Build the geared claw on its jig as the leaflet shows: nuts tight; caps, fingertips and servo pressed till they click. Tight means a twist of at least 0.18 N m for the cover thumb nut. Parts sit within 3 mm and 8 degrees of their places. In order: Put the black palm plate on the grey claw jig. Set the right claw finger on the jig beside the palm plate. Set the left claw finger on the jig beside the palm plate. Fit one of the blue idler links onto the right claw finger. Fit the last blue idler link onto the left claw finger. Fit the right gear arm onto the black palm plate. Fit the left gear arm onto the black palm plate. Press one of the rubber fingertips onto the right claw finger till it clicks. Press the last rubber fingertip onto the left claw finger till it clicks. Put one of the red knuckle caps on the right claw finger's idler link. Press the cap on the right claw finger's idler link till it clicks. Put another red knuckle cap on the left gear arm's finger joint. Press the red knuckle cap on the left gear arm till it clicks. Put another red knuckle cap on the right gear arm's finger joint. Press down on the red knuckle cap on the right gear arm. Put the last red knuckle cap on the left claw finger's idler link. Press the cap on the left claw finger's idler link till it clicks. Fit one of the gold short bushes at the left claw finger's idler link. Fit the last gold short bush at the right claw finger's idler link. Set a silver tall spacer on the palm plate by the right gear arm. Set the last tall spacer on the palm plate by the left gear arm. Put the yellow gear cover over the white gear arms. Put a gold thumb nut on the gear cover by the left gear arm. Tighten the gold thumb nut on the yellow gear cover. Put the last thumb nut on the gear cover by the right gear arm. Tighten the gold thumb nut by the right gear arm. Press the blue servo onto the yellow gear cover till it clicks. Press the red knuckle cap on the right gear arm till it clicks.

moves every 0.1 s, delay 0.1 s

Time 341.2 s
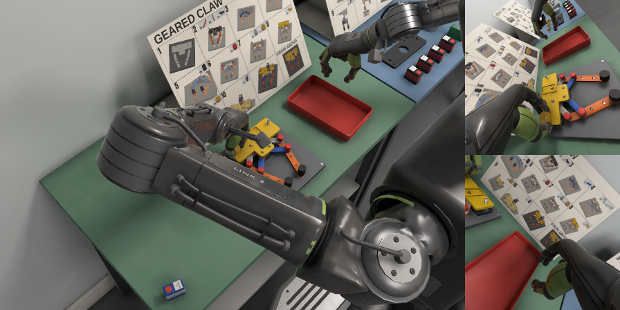C555 R563710456500600500413499549036t515521624i523572626m507572625r490540566l479539560e657637447 L498713402500600499460499408019t515474624i524441625m506438625r490460561l479461555e468618324

L501500498500517500500t501483495i498506498m500506497l500500498
L501501499500523500500t501481494i498507497m500507496r500499497l500499498
L501501499500531499500t500481494m500508496
L501501498501538499500m500507497l500499499
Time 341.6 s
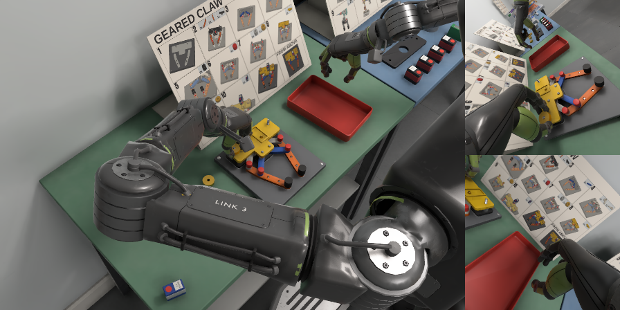C555 R563710456500600500413500549036t515521624i523572626m507572625r490540566l479539560e657637447 L498713401499600499431499428018t517473624i523441625m506438624r490459558l479460552e464635319

L501501499501542499500t498481495r499499499l500499499
L502500499500544499500e511516530
L502500499500545500500
L502500499500547500500r500499499l500499499
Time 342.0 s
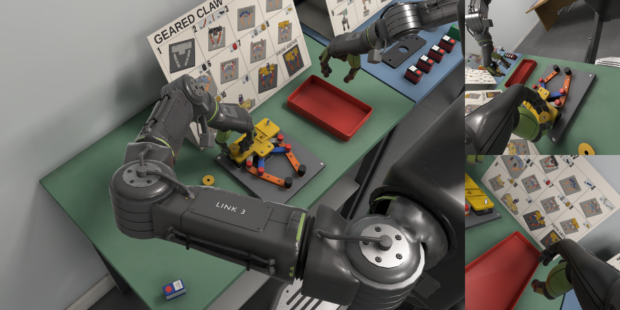C555 R563710456500600500413500549036t515521624i523572626m507572625r490540566l479539560e657637447 L498713400500600500403500476018t517472624i523441625m506438624r490458557l478459551e467642326

L502500499500547500500e521505541
L502500500500547500500
L502500500499547500500t497481494m500507498e527499540
L502500499499546500500
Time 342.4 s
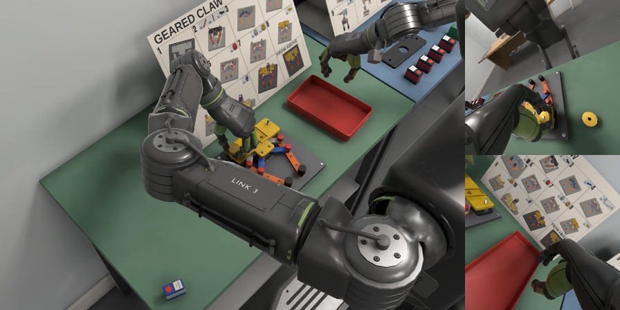C555 R563710456500600500413499550036t515521624i523572626m507572625r490540566l479539560e657638447 L498713400500600500415500553018t517473624i523441625m506438624r490457556l478458551e477644346

L502500499500545500500e524493531
L502500499500540500500
L502500499500533501500t496481494i499507498r500499500
L502500499500520501500
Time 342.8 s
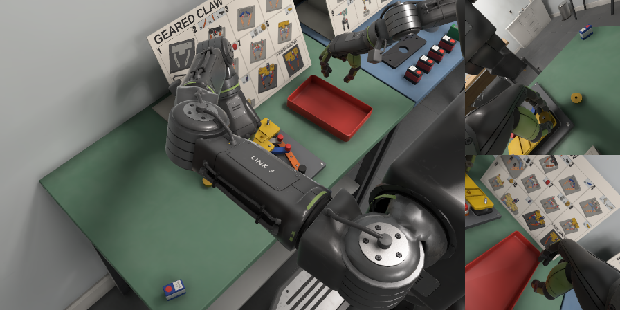C555 R563710456500600500413500549036t515521624i523572626m507572625r490540566l479539560e657637447 L497713400501600500454500589018t517473624i523441625m506438625r490457556l478458551e483642353

L503500499
L503500499500502500500
Lt495482494m500507497
hold
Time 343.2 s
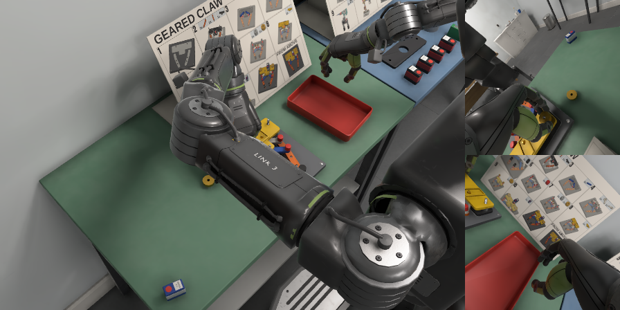C555 R563710456500600500413500550036t515521624i523572626m507572625r490540566l479539560e657637447 L497713400501600500465500594018t517472624i524441625m506438625r490457556l478458551e485642355

Lt495478493i499509497m500509496
Lt498466485i497515494m499515493l500500501
Lt500460480i497518492m499518490e501511500
L504500499t500458480i496519492m498520490e500518497
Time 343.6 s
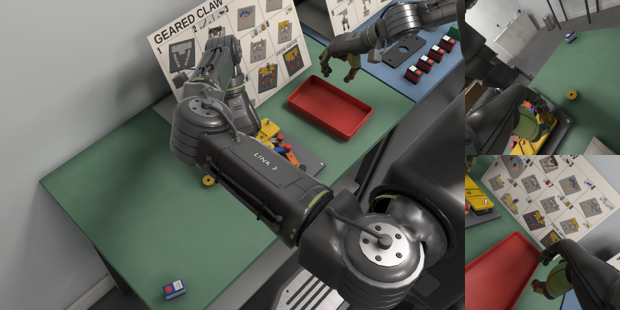C555 R563710456500600500413500549036t515521624i523572626m507572625r490540566l479539560e657637447 L497713400500600500465500594017t516472624i524442625m507438625r490457556l478458551e485642355

Lm498521490l501500500e501517499
Lt499471489i497512495m500514494e502515500
L505499500t500493498i501504499m505504499l500500499
L505499500500497501500t500501500i502499500m504498500l499500500
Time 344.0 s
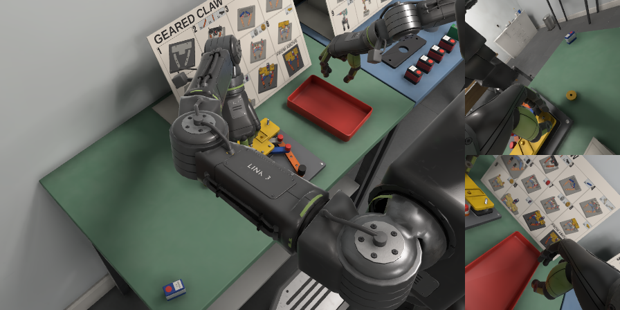C555 R562710456500600500413500549036t515521624i523572626m507572625r490540566l479539560e657637447 L497713400501600500465500594017t516472624i523442625m504439625r490457556l478458551e484649353

L504499499500486501500t499503500i501496500m501495500
L503498500501473500500t498505500i501491500m501492500r500501501l500500501
L502499499500463501500t498504499i500489499m501493500r500502503l500500503
L501500499500458501500t498503500i499491500m500496500r500503505l501501504
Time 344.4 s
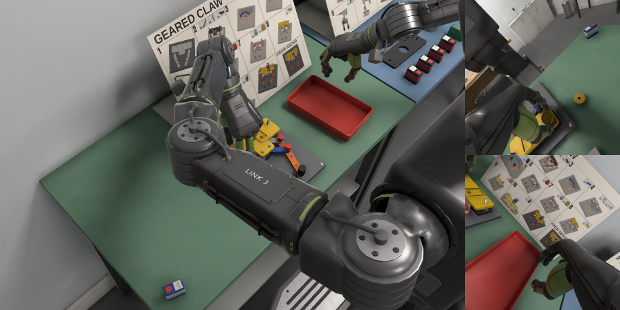C555 R563710456500600500413500550036t515521624i523572626m507572625r490540566l479539560e657637447 L499713400500600500440500580029t516477624i525435625m507432625r490457557l477458551e483651351

L500499499501455500500t499500500i499496500r500502506l502502506e479504472
L500499499501454500500t500498500r500500504l501502504
L500499500500454500500t500498500i500501500r500499503
L501499500500454500500t500498500r500500502l500500502
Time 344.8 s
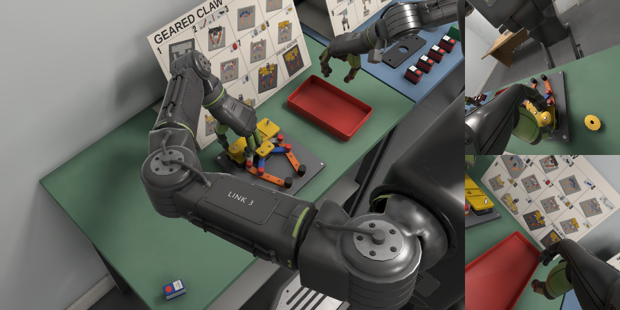C555 R563710456500600500413500550036t515521624i523572626m507572625r490540566l479539560e657638447 L499713400500600500403500524034t515478624i524429625m507430625r490459563l478460557e475653339

L501499500500454500500r500500502e483501461
L501499500501455500500l501500501
L501499500501457501500t501497500r500500501
L501499499501458501500l500501501e490491470
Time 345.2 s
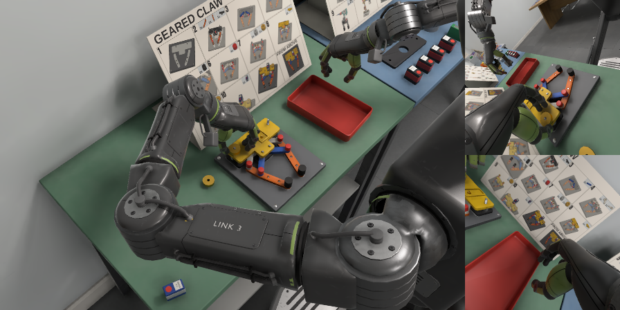C555 R563710456500600500413500550036t515521624i523572626m507572625r490540566l479539560e657637447 L498713401500600499410500456033t515478624i524430625m507430625r490459565l479460559e468654322

L500499499501461500500
L500499500501465500500
L501499500500467500500t501497500
L501498499500469500500
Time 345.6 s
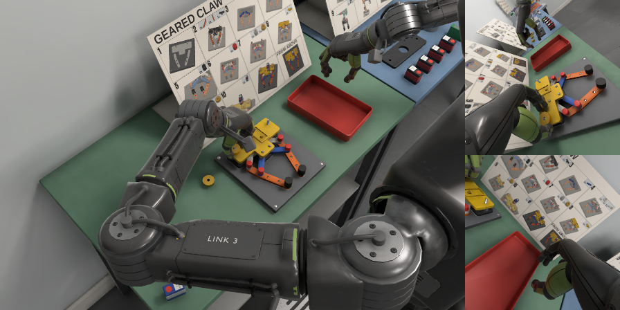C555 R563710456500600500413500550036t515521624i523572626m507572625r490540566l479539560e657637447 L498713401499600500448499415032t515477624i524430625m507430625r490459566l478461560e464650311

L500499499500472500500e500505493
L500499500500476500500
L500499500501486500500t500499500
hold
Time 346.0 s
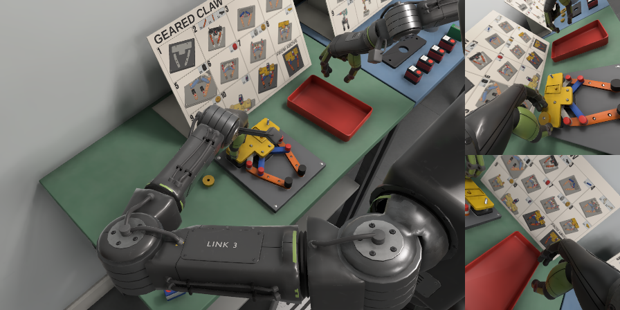C555 R563710456500600500413500549036t515521624i523572626m507572625r490540566l479539560e657637447 L498713401500600500485500401031t515476625i524430625m507430625r490459566l478461560e464652308

L500499499500500500500
Lt500499499
hold
L499499499
L498499499
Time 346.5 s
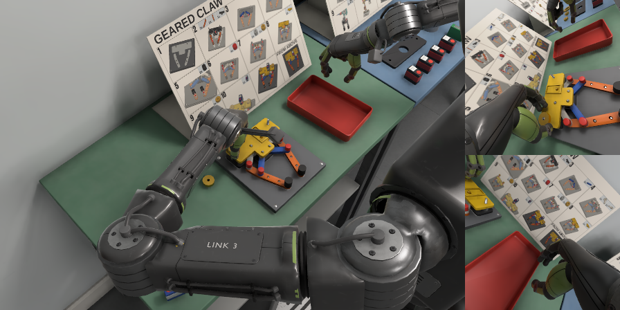C555 R563710456500600500413500549036t515521624i523572626m507572625r490540566l479539560e657637447 L498713401500600500485500401032t515476624i524430625m507430625r490459566l478461560e464652308

L497499498
Lt500500501
L499499499
Lt500501500
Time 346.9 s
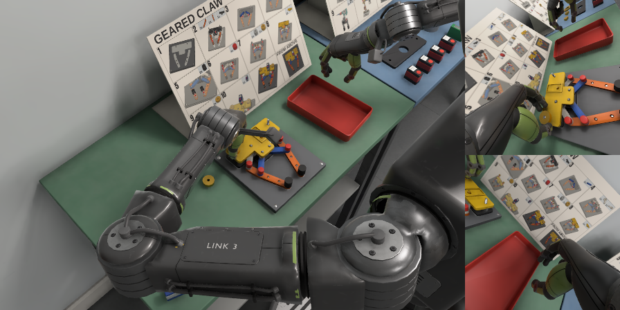C555 R563710456500600500413500549036t515521624i523572626m507572625r490540566l479539560e657637447 L497713401500600500485500401031t515476624i524430625m507430625r490459566l478461560e464651308

hold
Lt500494499i499503500m500505500
Lt500495500
Li500503500m500505500
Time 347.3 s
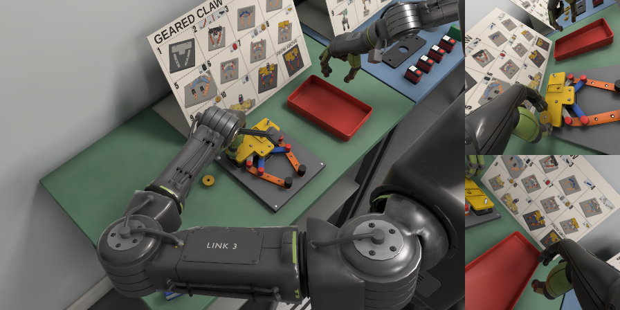C555 R563710456500600500413500550036t515521624i523572626m507572625r490540566l479539560e657637447 L497713401500600500485500401026t515474624i523432625m507434625r490459566l478461560e464651308

Lt500502500i500503500m500505500
Li500503500m500505500
Li500503501m499500500
Li500503501
Li500504500m500498500
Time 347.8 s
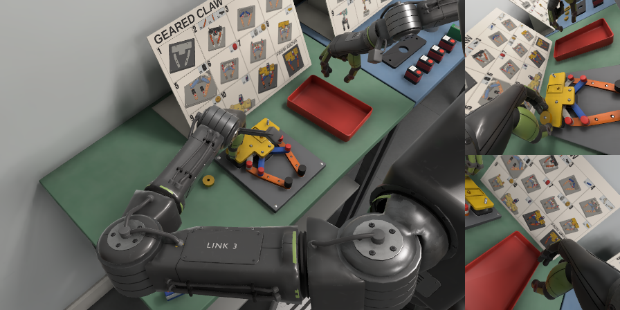C555 R563710456500600500413500550036t515521624i523572626m507572625r490540566l479539560e657637447 L497713401500600500485500401025t515476624i524435625m506437626r490459566l478461560e464651308

Li500506500
Li500506500
Lt500494499i499503499m500503499l501500499
Lt501487497i499505497m500506497r500500497l501500497
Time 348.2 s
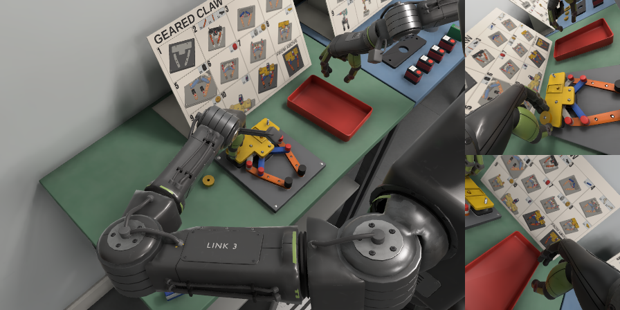C555 R563710456500600500413500550036t515521624i523572626m507572625r490540566l479539560e657637447 L497713401500600500485500401024t515476624i524439626m506435626r490459566l478461560e464651308

Lt501485497i499506497m500507497
L500499499i499507497m500506498r500500497l501500497
L500499499500502500500t502484496i498509497m499508498r500500497l501499497
L501499499500510500500t502481495i498510497m499509497
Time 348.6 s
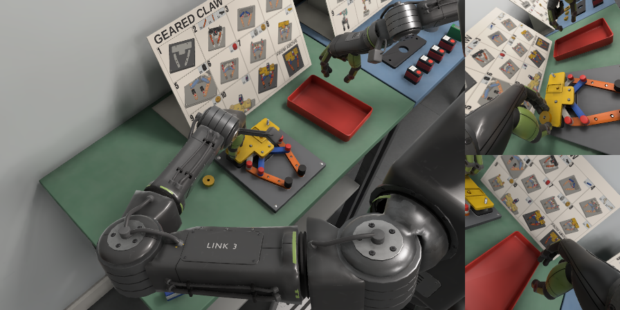C555 R563710456500600500413500549036t515521624i523572626m507572625r490540566l479539560e657637447 L497713401500600500485500401020t515474624i524440625m507437625r490460563l479461557e464652308

L502500499500518500500t502480494m499510496r500500497l500500498
L502501499500522500500m500509496r500500497l500500498
L501501499501524499500l500500498
L501500499501523499500t501478493i498509496m500510496r500499498l500499498
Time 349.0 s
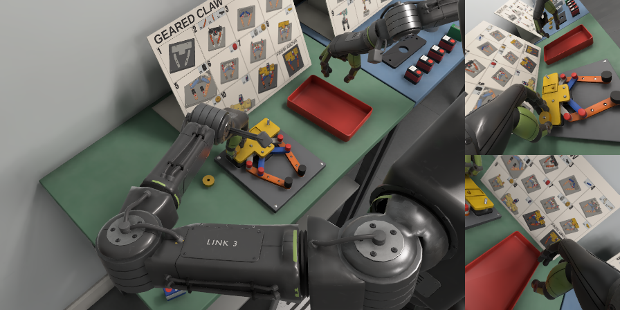C555 R563710456500600500413500550036t515521624i523572626m507572625r490540566l479539560e657637447 L498713401500600500458499409018t516473624i524442625m506438624r490460559l479460553e464650310

L501500499500519500500t500475492i498511496m500511496
L501500499500511500500t500472490i498512495m500512495r499499499l500499499
Lr499499499l500499499
hold
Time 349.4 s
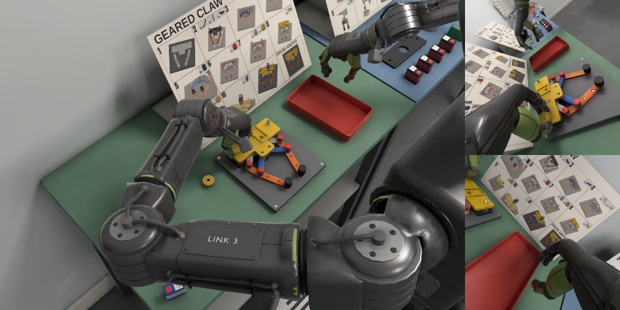C555 R563710456500600500413500549036t515521624i523572626m507572625r490540566l479539560e657637447 L498713401500600500439500421017t517473624i524442625m506439625r490459557l479459552e464651312

Lr500499499l500499499
L501500500500501500500
L501500499500506500500
L500500499500511500500
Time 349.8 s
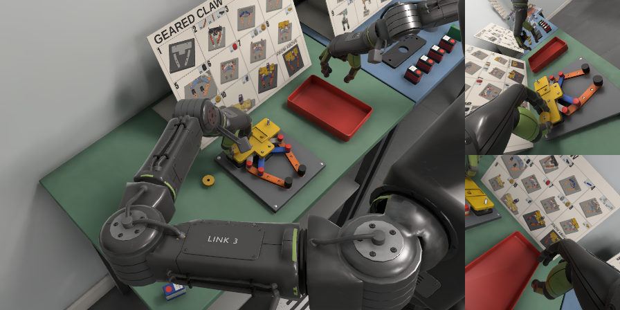C555 R563710456500600500413500549036t515521624i523572626m507572625r490540566l479539560e657637447 L498713401500600500436500423017t517473624i524442625m507439625r490458556l478458551e465651312

L501500500500512500500
L501500500500511500500t499472489i498511496r500499500
hold
hold
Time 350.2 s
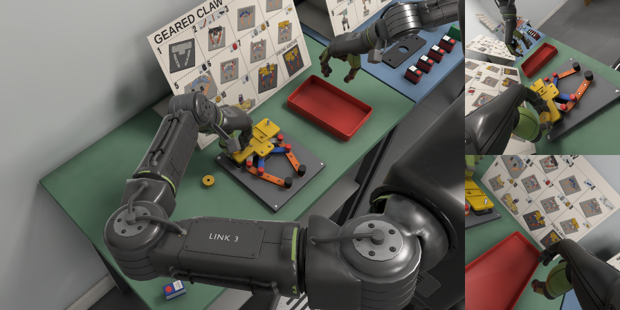C555 R563710456500600500413500550036t515521624i523572626m507572625r490540566l479539560e657637447 L498713401500600500425500433017t517473624i524442625m507439625r490457556l478458551e465652314

L501500499500506500500
L501500499500511500500e502501508
L501500500500512500500
L501500500500512500500
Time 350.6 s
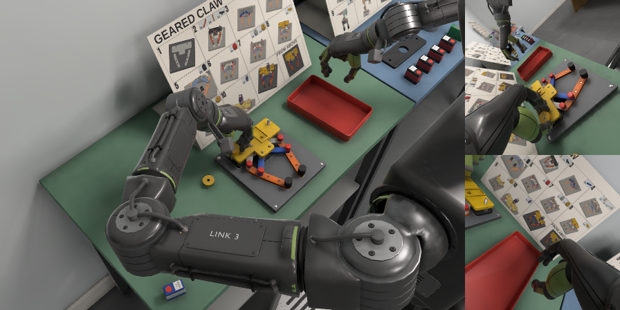C555 R563710456500600500413500550036t515521624i523572626m507572625r490540566l479539560e657637447 L498713401500600500417500444017t517473624i524442625m507439625r490457556l478458551e466653317

L501500500500508500500t498472489i497510496
hold
hold
L501500500500505500500
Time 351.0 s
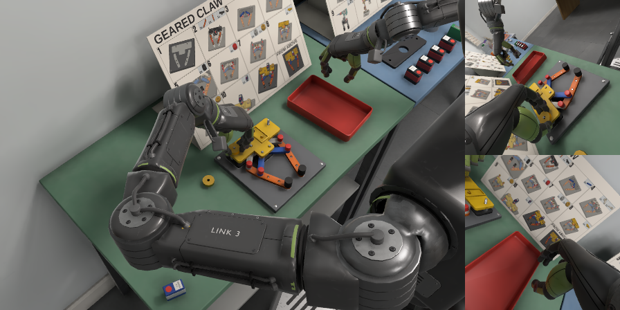C555 R563710456500600500413500549036t515521624i523572626m507572625r490540566l479539560e657637447 L498713401500600500414500450017t517473624i523442625m507439625r490457556l478458551e466653318

L501500500500510500500
L501500500500512500500t497472490m499512494
L501500500500512500500
L501500500500507500500
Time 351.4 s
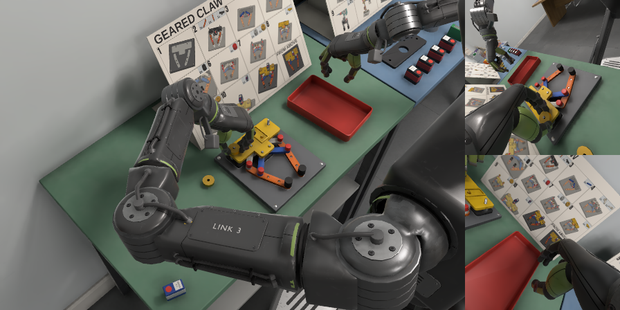C555 R563710456500600500413500550036t515521624i523572626m507572625r490540566l479539560e657637447 L498713401500600500407500463017t517473624i523442625m506439624r490457556l478458551e467654321

hold
L501500500500501500500
hold
hold
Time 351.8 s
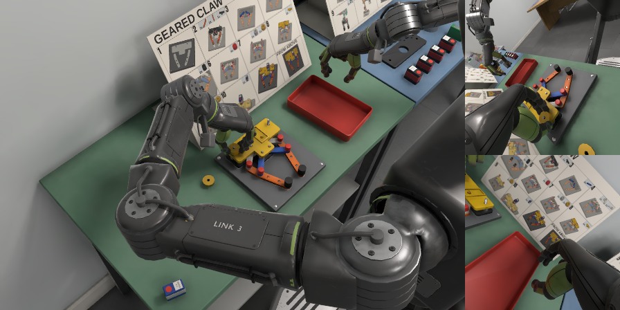C555 R563710456500600500413500549036t515521624i523572626m507572625r490540566l479539560e657637447 L498713401500600500406500467017t517473624i523442625m506439624r490457556l478458551e468654323

L501500500500505500500t496472490
L501500500500510500500
L501500500500512500500e504499513
L501500500500512500500
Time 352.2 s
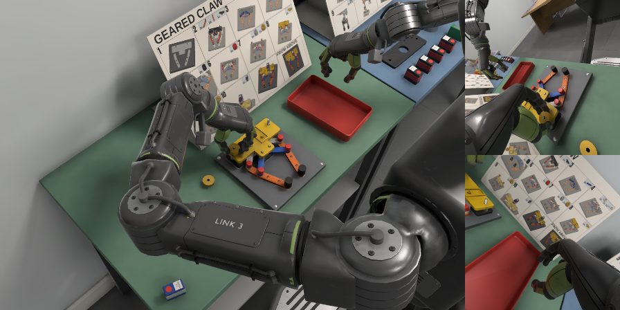C555 R563710456500600500413500549036t515521624i523572626m507572625r490540566l479539560e657637447 L498713400500600500403500476017t516473624i523442625m506439624r490457556l478458551e468655324

L501500500501508500500
hold
Lt495472489i499510497
hold
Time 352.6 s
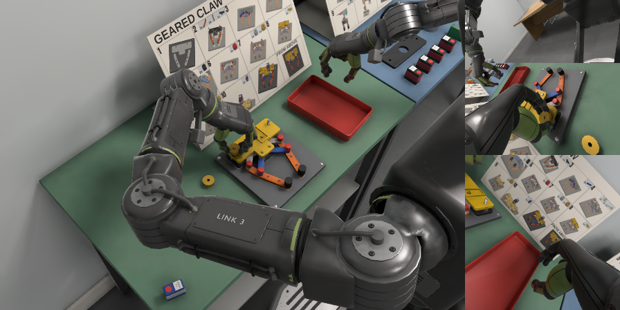C555 R563710456500600500413500549036t515521624i523572626m507572625r490540566l479539560e657637447 L498713400500600500401501485017t516473624i524442625m506439624r490457556l478458551e469654327

L502500501500501500500
L502500501500505500500
L502500501500510500500
L502500501500513501500
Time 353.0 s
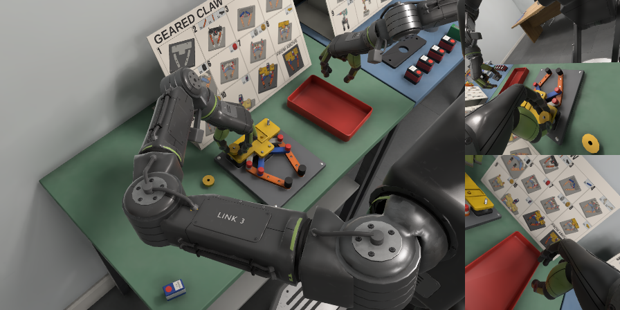C555 R563710456500600500413500549036t515521624i523572626m507572625r490540566l479539560e657637447 L498713400501600500400501490017t515472624i524442625m506438624r490457556l478458551e470654328

L502500501500512501500
L502500501500508500500
hold
hold
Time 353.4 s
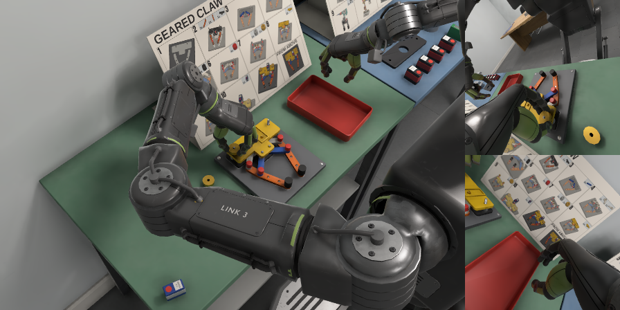C555 R563710456500600500413500549036t515521624i523572626m507572625r490540566l479539560e657637447 L498713400500600500400500504017t515472624i525442625m506439624r490457556l478458551e471654332

L502500500500505500500
L502500500500511500500
L502500500500513500500
L502500500500512501500e506497512
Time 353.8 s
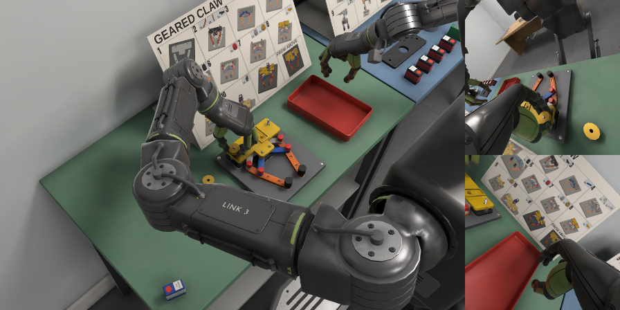C555 R563710456500600500413500550036t515521624i523572626m507572625r490540566l479539560e657637447 L498713400501600500401501514017t515472624i525442625m506439624r490457556l478458551e472654334

L502500500500508501500
L502500500500503500500
hold
hold
L502500500500506500500
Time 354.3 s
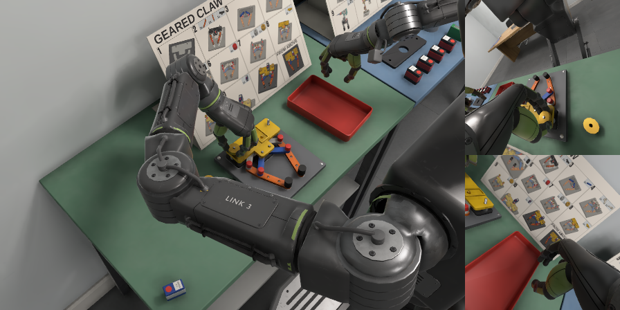C555 R563710456500600500413500550036t515521624i523572626m507572625r490540566l479539560e657637447 L498713400500600500403500523017t516472624i525442625m506439624r490457556l478458551e474654337

L502500500500511500500
L502500500500513500500
L502500500500513500500
hold
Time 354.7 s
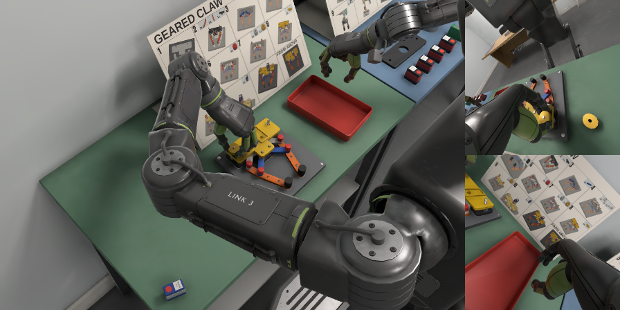C555 R563710456500600500413500550036t515521624i523572626m507572625r490540566l479539560e657637447 L498713400500600500406501535017t516472624i525442625m506439624r490457556l478458551e475653340

L502499500500503501500
hold
Lt494472489i497509496
L502500499501502500500
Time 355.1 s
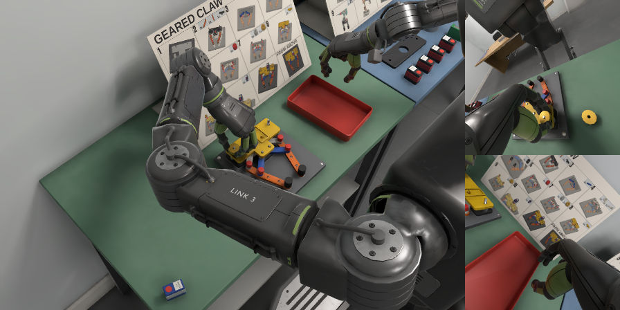C555 R563710456500600500413500549036t515521624i523572626m507572625r490540566l479539560e657637447 L498713400500600499409500541017t516472624i525441625m506439624r490457556l478458551e476653342

L502500500501506500500
L502499500500510500500
L502499500500513500500
L502499500500513500500e507496512
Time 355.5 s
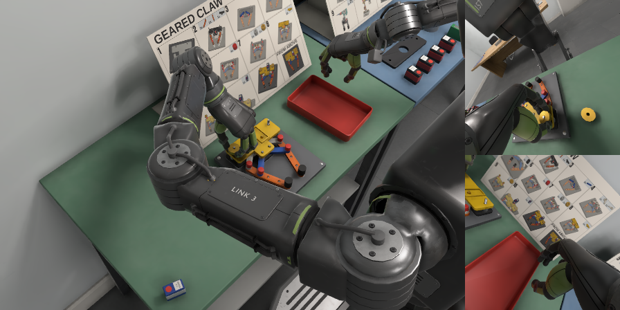C555 R563710456500600500413500549036t515521624i523572626m507572625r490540566l479539560e657637447 L497713400500600500413500550017t516472624i523441625m506439624r490457556l478458551e478653344

L502499500500508500500
hold
hold
hold
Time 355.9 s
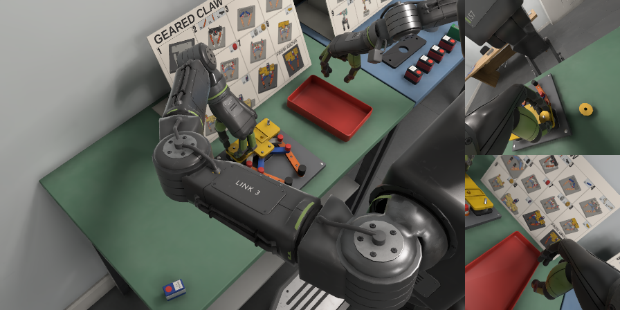C555 R563710456500600500413500550036t515521624i523572626m507572625r490540566l479539560e657637447 L497713400501600500418501557018t516472624i523440625m506439624r490457556l478458551e479652345

L503499499500506501500t493473489i499511496m500512495
L502499499500512501500
L502499499500514500500
L502499499500513500500
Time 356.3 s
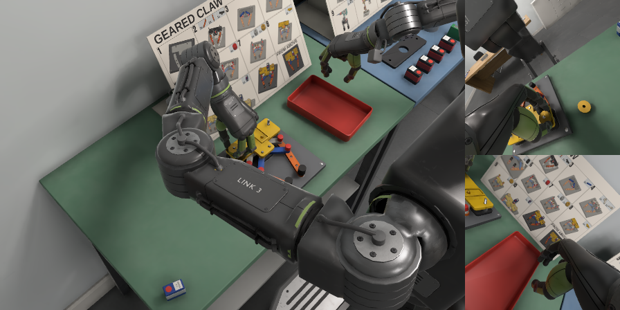C555 R563710456500600500413500550036t515521624i523572626m507572625r490540566l479539560e657637447 L497713400500600500426500567017t516472624i524441625m506439624r490457556l478458551e480652348

L502499499500508500500
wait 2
Lt495486496i499505499m500506498
Lt501500500i500500501m500501500
Lt500502500i500498500m500498500
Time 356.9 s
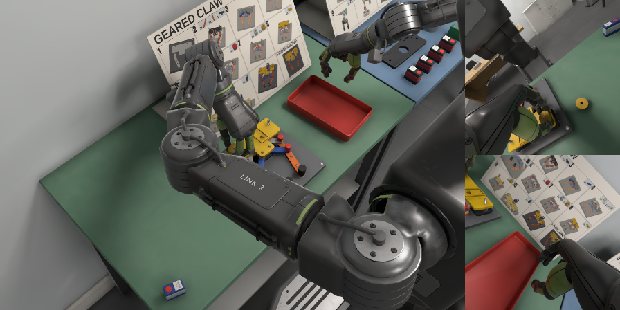C555 R563710456500600500413500549036t515521624i523572626m507572625r490540566l479539560e657637447 L498713400501600499430501572019t517473624i525440626m506438625r490457556l478458551e481652349

Lt499504500i500496500m500496500
L501500499t497506500i500489499m500491500r500501502l500501501
Li499490500r500500504l501503503
Lt498503500r500502506l500501504
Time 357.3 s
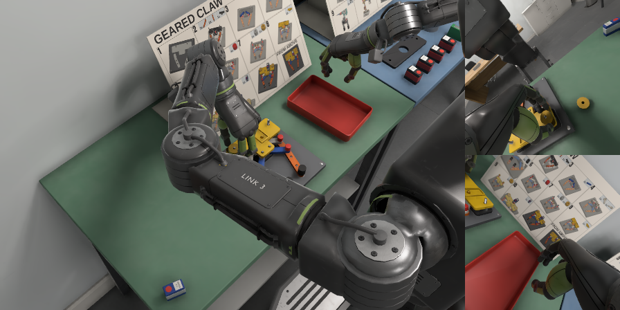C555 R563710456500600500413500550036t515521624i523572626m507572625r490540566l479539560e657637447 L498713400500600500431501572034t516479624i524430625m506430625r490458558l478460552e481652349

Lt499499500i499498500r500501503l500501503
Lr500500502l500501505
Lt500498500r500500502
Ll501500504
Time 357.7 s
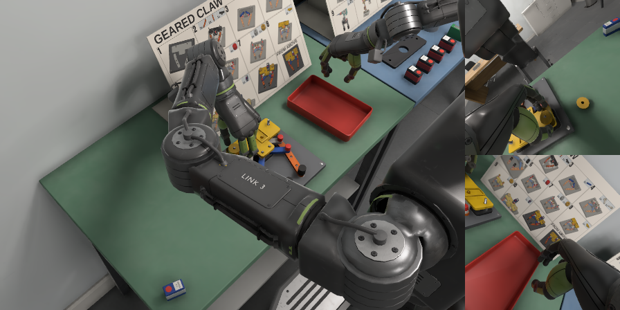C555 R563710456500600500413500550036t515521624i523572626m507572625r490540566l479539560e657637447 L498713400500600499431501572035t515479624i524428625m506429625r490458562l478461558e481652349

Lr500500502
Lr500500502
R497494496 L500493498t500508500i500492500m500492500
R492485492 L499482496501499500500r500501501
R483483485500499500500 L494480485501494500500r500501501
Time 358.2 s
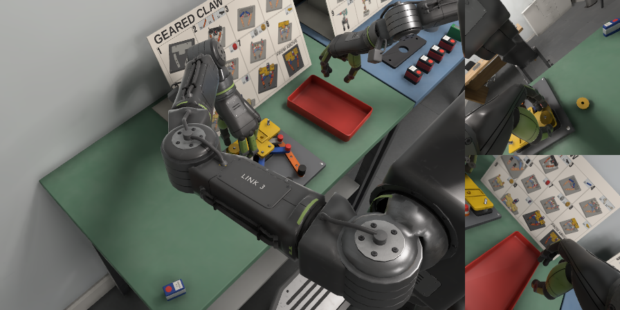C555 R562709455500600500413500549036t515521624i523572626m507572625r490540566l479539560e656637448 L498711400500600500431500572042t515482624i524424625m506425625r490459565l479461560e480650348

R472488475 L487489467500486500500e473495463
R464493468 L483497454500480500500e468498447
R462497467501499499500 L481499450500478499500e471499439
R463499467 L482500450500478499500e478501439
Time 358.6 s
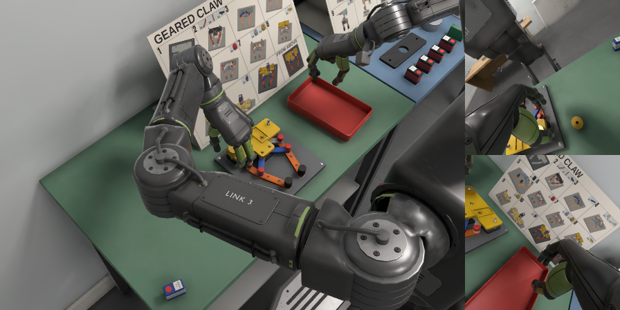C555 R549704445500600500413500548036t515521624i523572626m507572625r490540566l479539560e639637454 L492707385499600500416499555050t515486624i524421625m506421625r490460566l479461560e468649326

R464499468500499500500 L482499450499478499500e484500437
R464499468 L482499450499478500500e489496436
R463499467500499501500 L482499450500478500500
R463499467e445502498 L482499451500478499500
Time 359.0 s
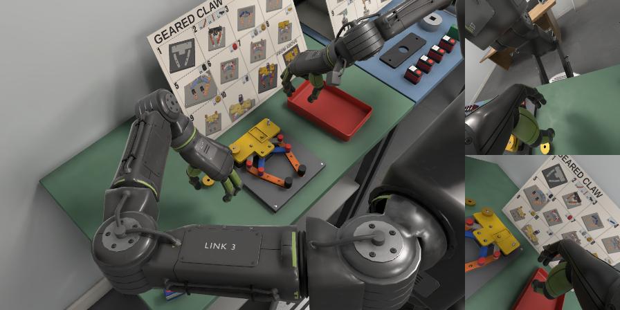C555 R535704432500600500412500547036t515521624i523572626m507572625r490540566l479539560e622638457 L485707366499600500404500528050t515486624i524421625m506421625r490460566l479461560e463648304

R463498468500498500500 L482499451500478499500
R463499469 L481500451500479500500
R464500468 L482499452499479500500
R464499468501499501500e452503484 L483500453499478500500
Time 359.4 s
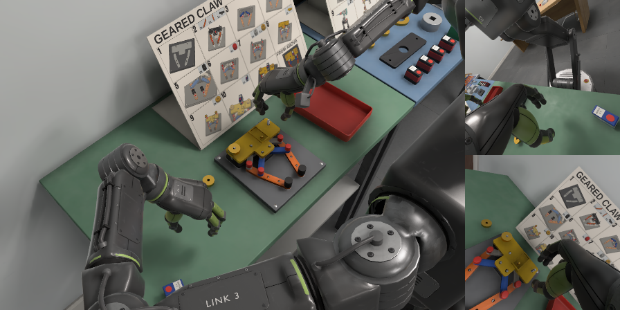C555 R518704418500600500411500546036t515521624i523572626m507572625r490540566l479539560e599640454 L477708344500600500400500495050t515486624i524421625m506421625r490460566l479461560e466645276

R464499469e454501481 L483503453500478500500
R464499469500499500500e456502478 L486509461500482500500
R464499469500499500500e459506475 L492515475499488500500
R464500470500499501500e462506473 L497514489499494501500
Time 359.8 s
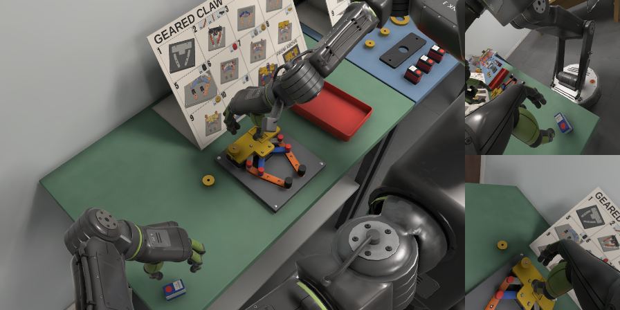C555 R501704403500600500410500544036t515521624i523572626m507572625r490540566l479539560e578641445 L469710324500600500407500464050t515486624i524421625m506421625r490460566l479461560e476641255

R464503470500499501500e463506470 L499506497500498501500
R470514473e469512471 L501501500
R478526479500499501500e478519475 L502498500500500500500
R488532487e487519482
